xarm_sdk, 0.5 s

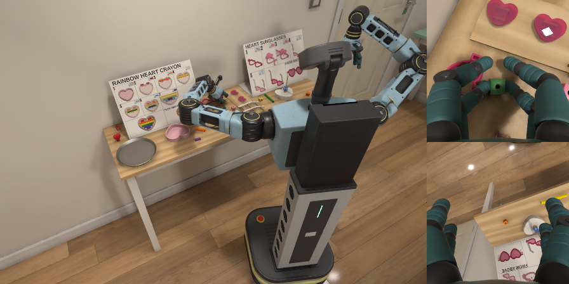R 395 -263 296, 0 0 -100, 0 100 0, 112, tips 19 -66 131, 19 66 131, -19 66 131, -19 -66 131. L 611 283 30, 44 -47 -77, -73 -68 0, 12, tips 19 14 131, 19 -14 131, -19 -17 132, -19 17 132. Base. Camera -714 435 923, 73 -5 -68, -10 -99 -4
right.set_servo_cartesian([394.7, -262.6, 295.8, 180.0, -0.1, 180.0])
right.set_gripper_position(850)
right.move_thumb(18.6, -65.8, 131.2)
right.move_index(18.6, 65.7, 131.2)
right.move_middle(-18.6, 65.7, 131.2)
right.move_ring(-18.6, -65.7, 131.2)
left.set_servo_cartesian([611.3, 283.1, 29.8, 179.7, -40.0, -46.6])
left.set_gripper_position(88)
left.move_thumb(18.6, 14.1, 131.2)
left.move_index(18.6, -13.7, 131.0)
left.move_middle(-18.6, -16.6, 132.1)
left.move_ring(-18.6, 16.8, 132.0)
base.move(0.0, 0.0, 0.0)

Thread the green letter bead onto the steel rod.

right.set_servo_cartesian([394.8, -262.5, 295.8, 180.0, -0.1, 180.0])
left.set_servo_cartesian([612.2, 247.6, 75.9, 179.6, -40.0, -47.0])
left.set_gripper_position(95)
left.move_thumb(18.6, 14.4, 131.4)
left.move_index(18.6, -14.5, 131.6)
left.move_middle(-18.6, -11.2, 130.3)
left.move_ring(-18.6, 12.4, 130.6)
